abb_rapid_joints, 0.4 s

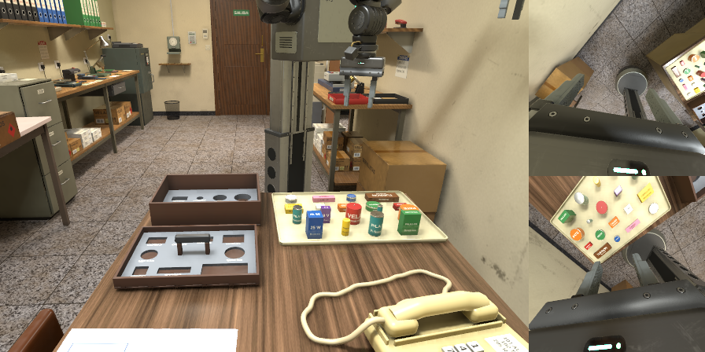R joints 115 33 -125 124 -61 6 -122, 438 -241 325, -1 0 -100, -87 -49 0, 54. L joints 142 31 -140 86 -78 43 130, 539 377 567, 0 0 -100, 0 -100 0, 110. Torso joints 912. Base. Camera 1045 -1031 489, -74 56 -37, 60 80 0
T_ROB_R: MoveAbsJ [114.5,32.6,-125.3,124.5,-60.8,5.9,-122.4], vmax, fine, tool0;
T_ROB_R: g_MoveTo 54.0;
T_ROB_L: MoveAbsJ [142.0,31.2,-139.6,86.0,-77.6,43.4,130.2], vmax, fine, tool0;
T_ROB_L: g_MoveTo 110.0;
Set_torso [912.5];
Set_base [0.0,0.0,0.0];

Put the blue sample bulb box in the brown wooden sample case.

T_ROB_R: MoveAbsJ [104.9,40.1,-124.9,117.4,-62.6,-1.0,-117.9], vmax, fine, tool0;
T_ROB_L: MoveAbsJ [142.0,31.2,-139.5,86.1,-77.6,43.3,130.3], vmax, fine, tool0;
